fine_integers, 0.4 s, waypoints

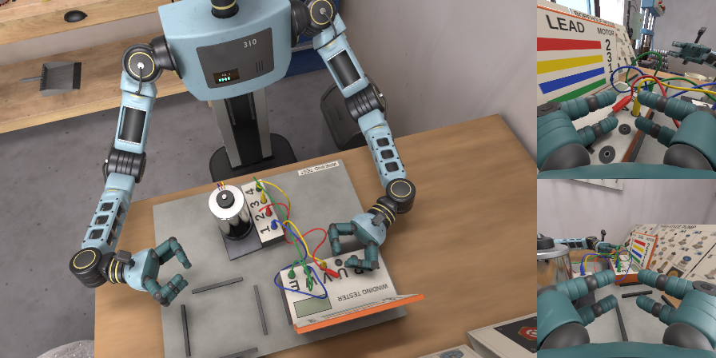R 602 -251 158, 36 93 1, 93 -36 10, 23, tips 19 -20 109, 19 20 109, -19 20 109, -19 -20 109. L 672 59 104, 43 -90 -5, -90 -43 8, 22, tips 19 19 109, 19 -19 109, -19 -19 109, -19 18 109. Base. Camera 818 -99 848, -47 9 -88, 31 95 -7
60218,-25083,15842,-14323,-10905,-15551,2314,1857,-1965,10906,1857,1969,10928,-1857,1986,10923,-1857,-1957,10938,67220,5855,10394,15958,-9235,14407,2172,1855,1915,10931,1857,-1877,10889,-1857,-1869,10903,-1857,1839,10910,0,0,0

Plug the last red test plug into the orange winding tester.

60260,-25019,15801,-14369,-10759,-15457,2296,1857,-1969,10900,1857,1977,10919,-1857,1994,10914,-1857,-1780,10950,66374,9557,12408,16003,-10649,14049,2260,1855,1982,10925,1857,-1956,10882,-1857,-1945,10897,-1857,1924,10903,-6,-16,-7
